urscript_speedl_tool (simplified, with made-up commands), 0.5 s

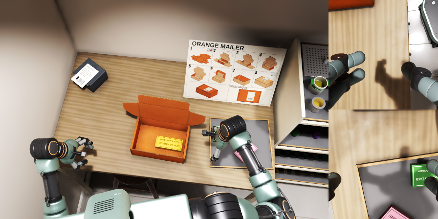R 202 1281 427, -16 99 3, 15 -1 99, 102, tips 0 -60 146, 12 59 147, -12 59 147. L -314 1219 375, 36 91 20, -21 29 -93, 43, tips 0 31 145, 12 -29 147, -12 -30 146. Base. Camera 1398, 0 91 42, 100 0 0

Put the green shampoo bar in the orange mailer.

right: speedl(in_tool([-0.072, 0.182, 0.070, 0.03, -0.03, -0.08]), a=5)
right: rq_move(47)
right: set_thumb([0.000, 0.000, 0.000])
right: set_index([0.000, 0.000, 0.000])
right: set_middle([0.000, 0.000, 0.000])
left: speedl(in_tool([-0.001, -0.001, 0.001, 0.00, 0.00, 0.00]), a=5)
left: rq_move(167)
left: set_thumb([0.000, 0.000, 0.000])
left: set_index([0.000, 0.000, 0.000])
left: set_middle([0.000, 0.000, 0.000])
set_base([0.000, 0.000, 0.000])
